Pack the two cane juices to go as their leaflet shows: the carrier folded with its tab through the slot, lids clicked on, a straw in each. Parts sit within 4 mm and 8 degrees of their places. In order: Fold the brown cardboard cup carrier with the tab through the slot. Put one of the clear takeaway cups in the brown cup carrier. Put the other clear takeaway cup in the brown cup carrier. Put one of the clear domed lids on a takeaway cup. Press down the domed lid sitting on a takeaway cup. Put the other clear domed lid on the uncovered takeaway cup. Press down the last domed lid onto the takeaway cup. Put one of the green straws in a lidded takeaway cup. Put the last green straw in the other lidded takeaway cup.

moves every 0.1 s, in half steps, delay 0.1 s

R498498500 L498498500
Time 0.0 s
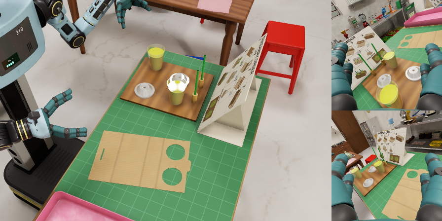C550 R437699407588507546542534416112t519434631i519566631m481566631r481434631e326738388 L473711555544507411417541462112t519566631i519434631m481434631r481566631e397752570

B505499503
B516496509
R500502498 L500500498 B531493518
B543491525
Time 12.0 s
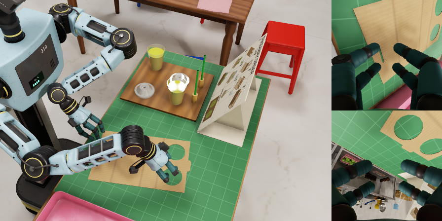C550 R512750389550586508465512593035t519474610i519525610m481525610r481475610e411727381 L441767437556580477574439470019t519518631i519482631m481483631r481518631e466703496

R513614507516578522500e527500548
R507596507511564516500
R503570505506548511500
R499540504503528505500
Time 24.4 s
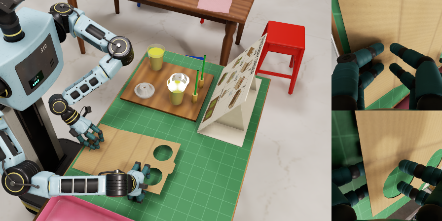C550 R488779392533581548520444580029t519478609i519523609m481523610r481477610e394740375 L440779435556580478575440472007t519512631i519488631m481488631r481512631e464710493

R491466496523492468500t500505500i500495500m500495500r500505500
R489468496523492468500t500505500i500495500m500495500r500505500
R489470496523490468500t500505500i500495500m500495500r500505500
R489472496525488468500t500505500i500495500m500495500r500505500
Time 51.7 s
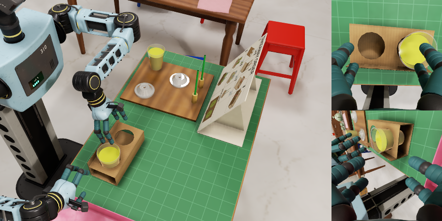C550 R441740372530557576480582446059t519462620i519538620m481538620r481462620e358734359 L462744429531594488467498406098t519557631i519443631m481444631r481556631e471692508

L544494660504480503500
L544494660504478503500
L544496660503478505500
L544496660503478505500
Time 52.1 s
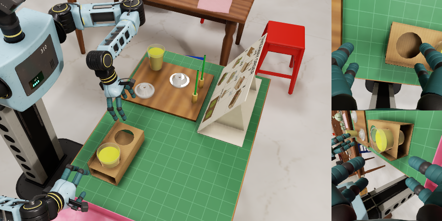C550 R440740372530557576480582446059t519462620i519538620m481538620r481462620e358734359 L469742455531595491477498403098t519557631i519443631m481443631r481556631e473692534

L546496660504480503500
L546494660504480503500
L546494660504480501500
L544496660504478503500
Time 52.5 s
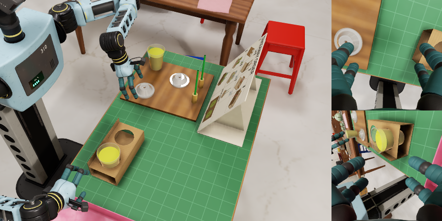C550 R441740372530557576480582446059t519462620i519538620m481538620r481462620e358734359 L477742481530595495488498401098t519557631i519443631m481443631r481556631e465694560

L544496660502478500500
L544496660502480500500
L544494660502480500500
L544494660504480501500
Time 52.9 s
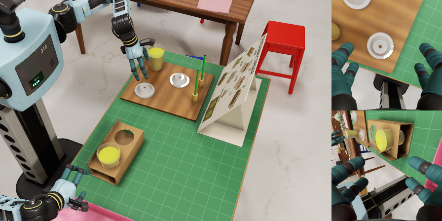C550 R441740372530557576480582446059t519462620i519538620m481538620r481462620e358734359 L484741507530595498500498400098t519557631i519443631m481443631r481556631e448697581

L544494658504480501500
L543494653502480500500
Re502498500 L539496642502480500500e423508528
L532496616502484500500e446508518
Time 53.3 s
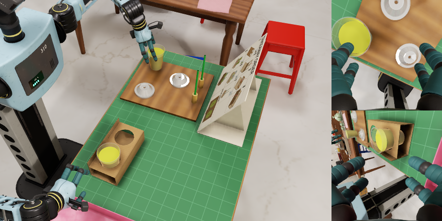C550 R441740372530557576480582446059t519462620i519538620m481538620r481462620e358734359 L491740533529596502511499401098t519557631i519443631m481443631r481556631e429698592

L522498584502488498500e466508509
L513498549
hold
hold
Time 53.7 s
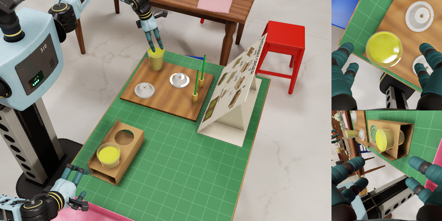C550 R441740372530557576480582446059t519462620i519538620m481538620r481462620e358734359 L496739549529596504518499402098t519557631i519443631m481443631r481556631e421699594

hold
L498500502
hold
L498512500t500498500i500502500m500502500r500498500
L498532500t500493501i500510501m500509501r500491501
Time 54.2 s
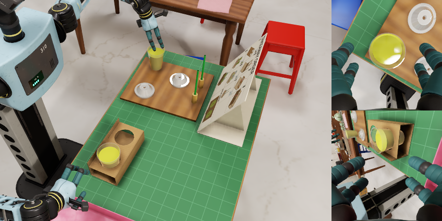C550 R441740372530557576480582446059t519462620i519538620m481538620r481462620e358734359 L496739550529595505519500402098t519557631i519443631m481443631r481556631e421699594

L498560500t500498500i500503500m500503500r500498500
L498586500t500492501i500511501m500511501r500490501
L498590500502500500500t500502499i500498499m500498499r500503499
L498574500r500503499
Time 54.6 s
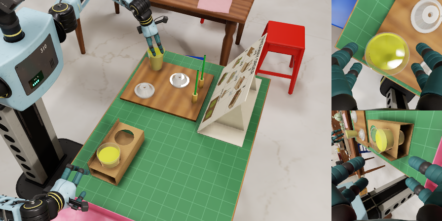C550 R441740372530557576480582446059t519462620i519538620m481538620r481462620e358734359 L496749549529596505519500402083t519550632i519451632m481451632r481549632e421699594

L498548500500500500500
hold
Lm500498500
hold
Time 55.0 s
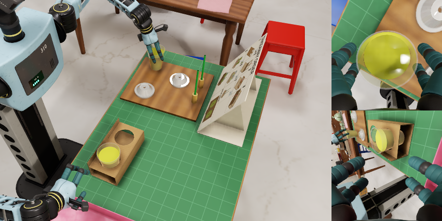C550 R441740372530557576480582446059t519462620i519538620m481538620r481462620e358734359 L496758549529596506519500402091t519554631i519447631m481447631r481553631e421698594

Lt500493500i500506500m500505500r500495500
Lm500505500
Lt500493500m500505500r500495500
Lt500494500i500506500m500505500r500495500
Lt500494500i500506500m500505500r500495500
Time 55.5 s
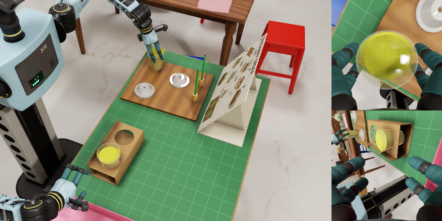C550 R441740372530557576480582446059t519462620i519538620m481538620r481462620e358734359 L496758549529596506519500402080t519547631i519451631m481450631r481549631e421698594

Lt500494500i500506500m500505500r500495500
Lt500499500i500506500m500505500r500495500
Li500501500m500505500r500495500
Lm500505500r500495500
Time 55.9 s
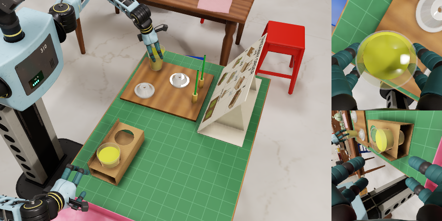C550 R441740372530557576480582446059t519462620i519538620m481538620r481462620e358734359 L496758549529596506519500402071t519543630i519456631m481456631r481544631e421698594

Lm500505500r500499500
Lt500496500i500505500r500496500
Lt500490500i500514499m500512499r500487499
Lt500485499i500522498m500520498r500479498
Lt500485499i500523498m500522497r500478497
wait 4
L498498500
hold
hold
L498484500
L496466497
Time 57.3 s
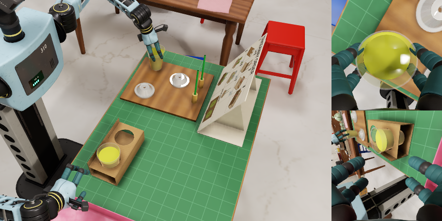C550 R441740372530557576480582446059t519462620i519538620m481538620r481462620e358734359 L496758549529596506519500402067t519542630i519458631m481460631r481540631e421698594

L497438495
L494420489500502500500
L488416467500506500500
L481428439500510500500
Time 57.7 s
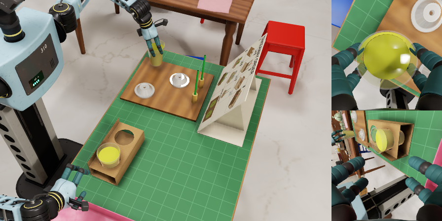C550 R441740373530557576480582446059t519462620i519538620m481538620r481462620e358734359 L496748548529596505518500402067t519542630i519458631m481460631r481540631e421698594

L474450405500514502500
L469470380500518502500
L464484362500520502500
L461490358500522502500
